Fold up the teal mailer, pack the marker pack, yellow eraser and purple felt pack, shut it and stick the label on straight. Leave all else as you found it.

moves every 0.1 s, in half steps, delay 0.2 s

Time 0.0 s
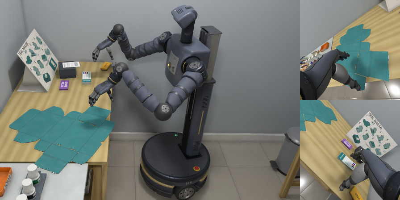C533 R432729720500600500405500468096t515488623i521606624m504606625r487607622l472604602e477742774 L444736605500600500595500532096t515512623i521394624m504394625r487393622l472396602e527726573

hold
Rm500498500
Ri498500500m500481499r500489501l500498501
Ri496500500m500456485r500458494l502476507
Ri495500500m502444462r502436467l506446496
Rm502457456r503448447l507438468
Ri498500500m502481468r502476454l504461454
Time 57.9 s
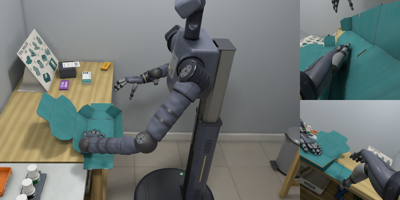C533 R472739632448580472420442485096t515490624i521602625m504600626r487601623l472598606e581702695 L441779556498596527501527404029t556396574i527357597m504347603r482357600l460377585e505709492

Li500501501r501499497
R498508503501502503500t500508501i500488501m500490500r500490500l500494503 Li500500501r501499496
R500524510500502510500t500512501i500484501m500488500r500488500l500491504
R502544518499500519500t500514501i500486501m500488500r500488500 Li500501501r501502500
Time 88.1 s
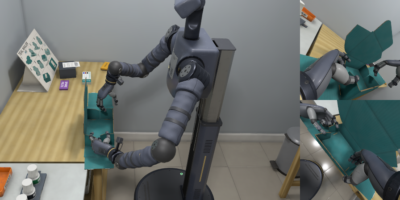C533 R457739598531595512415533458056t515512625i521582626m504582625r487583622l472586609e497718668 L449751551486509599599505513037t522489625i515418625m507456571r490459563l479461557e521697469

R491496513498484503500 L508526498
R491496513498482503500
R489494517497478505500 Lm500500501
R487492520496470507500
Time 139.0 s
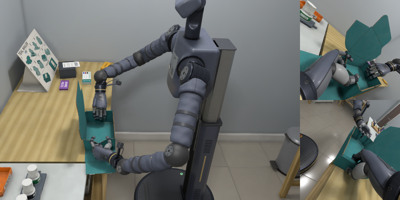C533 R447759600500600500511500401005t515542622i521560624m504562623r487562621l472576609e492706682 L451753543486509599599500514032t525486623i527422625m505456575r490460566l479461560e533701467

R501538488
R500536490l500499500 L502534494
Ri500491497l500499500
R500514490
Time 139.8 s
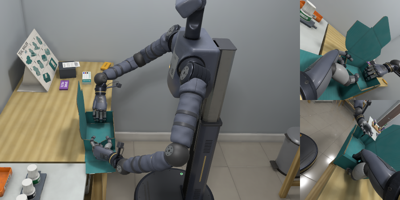C533 R447762600499600500510500401005t515541622i521559623m505561623r487561621l473573609e492707681 L451753543486509599599500514031t525485622i527422625m505456575r490460566l479461560e533702467

hold
Rt502518493i500493498l500499500
Rt501506498i500498499m500499500r500499500l500501500
Rt500499500i500501500m500501500r500501500l500502500
Rt500498500i500502500m500503500r500503500l500504500
Rt500498499i500504500m500504500r500504500l500505500
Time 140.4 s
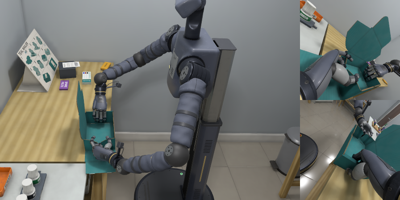C533 R447762600500600500510500401006t515539623i521559623m505561623r487561621l472571609e492707681 L451753543486509599599500514031t525485623i527422625m505456575r490460566l479461560e534701467

Rt500498499i500504500m500505500r500505500l500505500
Rt501486500i500513501m500510501r500510500l500507500
Rt501483502i500516502m500508502r500509501l500504500
Rt501484502i500516502l500501500
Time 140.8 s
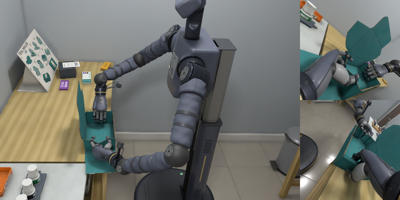C533 R447763599500600500511500401016t514534622i521564623m505566623r487566621l472577609e492707681 L451753543486509599599500514031t525485623i527422625m505456575r490460566l479461560e534701467

Rt500494501i500505501m499502501l500496500
Ri500496500m499502500
hold
R496500499m500501500 L503530495
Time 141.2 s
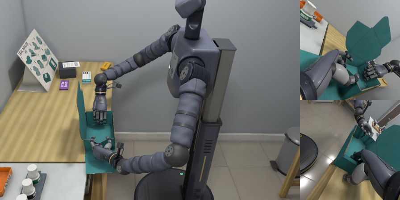C533 R447763599500600500511500401044t515518624i521580626m504574625r487574622l472578609e492707681 L451753543486509599599500514031t525485623i527422625m505456575r490460566l479461560e534701467

R493490500503498499500 L504518493
R491476503504498501500m500499500 L506502492
R491466503507500500500 L506486492
R493458503510502500500 L506476492497500505500
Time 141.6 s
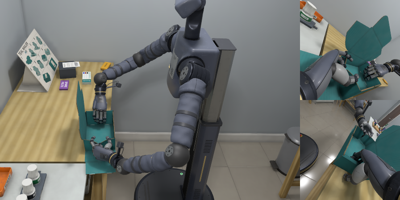C533 R447761599500600501512501401041t515519624i521575625m504575625r487575622l472576609e492707681 L451752542486510598599499514031t522485623i526422625m505456575r490460566l479461560e534701467

R497448501516500501500i500499500 L513476492492500509500
R498438499521500502500m500498500 L522482488485498512500
R499440502521500502500 L534494485477496516500
R498448506518500502500 L544502481472496520500
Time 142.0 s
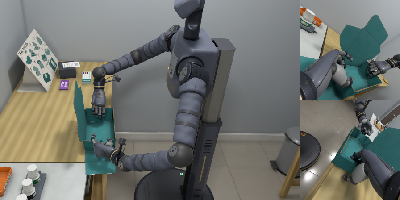C533 R445751600499599510511511401041t515519624i521575625m504575625r487575622l472576609e488703681 L453747541485514598599503515030t501484621i526422625m505456575r490460566l479461560e537697463

R499470516 L549508480469494520500
R496490524 L551510479469494520500
R497500519501500498500m500501500 L549506480471496521500
R499502509 L548506482469496520500
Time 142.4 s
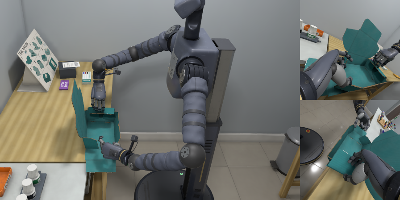C533 R445742602497598520511520403040t515519624i521574625m504573625r487574622l472576609e483698681 L462747536478532592597519517030t499484620i526422625m505456575r490460566l479461560e547694460

Ri500501500 L548506482469494520500
L549506480469494520500
L549506480468494522500
L549506480468494522500
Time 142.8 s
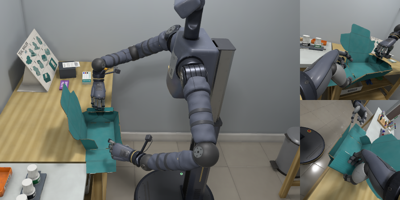C533 R445742604498598521511521403040t515519624i521573625m504574625r487574622l472576609e483697682 L473749532468548582592536514030t498484620i526422625m505456575r490460566l479461560e559690458

L548508479469496520500
L546508478469496520500e531478497
Ri500502500 L543510479471492521500e532486502
L538514480471490521500
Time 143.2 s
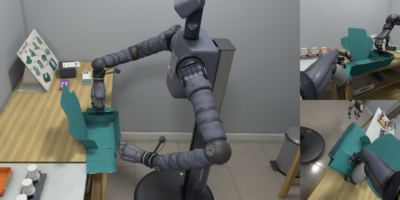C533 R445742604498598521511521403040t515519624i521573625m504574625r487574622l472576609e483697682 L483751526457560568585553507031t498484620i526422625m505456575r490460566l479461560e569686458

L532522481473488523500
Ri501502501 L525528481474486524500
Ri501502501 L516534480479484524500
Ri501503501 L511540481480482525500
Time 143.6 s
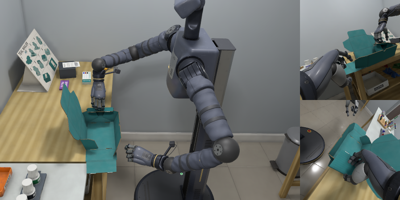C533 R445742604498598521511521403040t515519624i521573625m504574625r487574622l472576609e483697682 L490755521442564550575566501031t498485620i526422625m505456575r490460566l479461560e576685460

L504544483482480527500
L498546484485480526500
L497546483485480526500
L495546482485478526500
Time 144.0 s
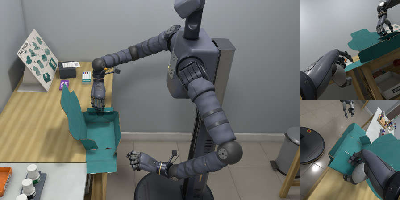C533 R445741604498598520511521403040t515519624i521573625m504574625r487574622l472576609e483697682 L491763516425557532561580500031t498485620i526422625m505456575r490460566l479461560e584695469

Ri500503500 L495546482485478526500
L495544482486480524500
L495536487489486519500
L497524491492490512500
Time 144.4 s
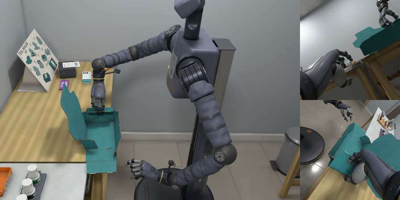C533 R445741604498598520511521403040t515519624i521574625m504574625r487574622l472576609e483697682 L490772512411544513544590498031t498485620i526422625m505456575r490460566l479461560e585709482

Ri500503501 L498512496497494505500
L499504497499498502500
hold
hold
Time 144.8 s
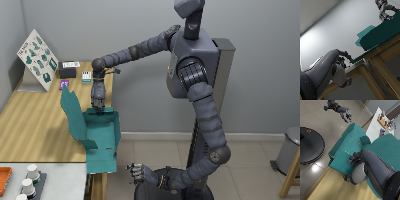C533 R445741604498598520511521403040t515519624i521574625m504574625r487574622l472576609e483697682 L489776510407537506536593497031t498485620i526422625m505456575r490460566l479461560e582716490

Ri500503500
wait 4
L502500501
hold
Ri500502500
hold
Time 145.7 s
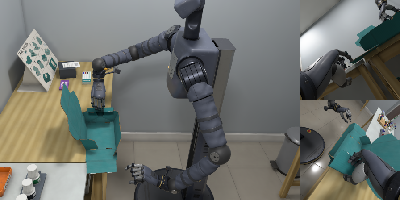C533 R445741604498598520511521403040t515519624i521574625m504574625r487574622l472576609e483697682 L489776510407537506536593497031t498485620i526422625m505456575r490460566l479461560e582716490

hold
Lt500501500i500499500
Ri500502501 Lt503507503i499492502m500499512r500501505l500501501
Lt509516504i497486502m500488532r499499524l501503513
Lt513519504i496478500m499458547r497474550l499491538
Lt513520500i496481497m499446538r496445550l495458547
Lt509513499m499455518r498436530l492434529
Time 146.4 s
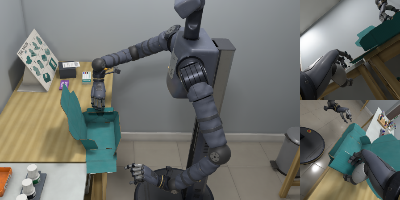C533 R445741604498598520511521403040t515519624i521574626m504574625r487574622l472576609e483697682 L489776510407537506536593497042t501492623i525414627m505455588r490462573l479463563e582716490

Lm499476502l494444506
Li500496499m500487499r501483498
Ri500502500 Lt501501500r500493499l499491495
hold
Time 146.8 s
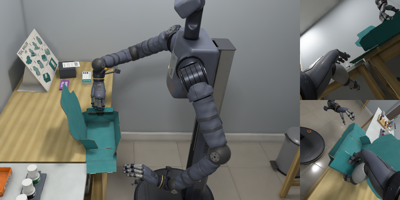C533 R445741604498598520511520403040t515519624i521574626m504574625r487574622l472576609e483697682 L489776510407537506536593497096t514511623i521399626m504401626r487400623l472405607e582716490

hold
Ll500497498
R500496500t500492500i500512500m500509500r500509500l500509500 L502490501501502498500
R500482500t500483500i500523499m500517500r500514500l500516499 L504472505502506494500
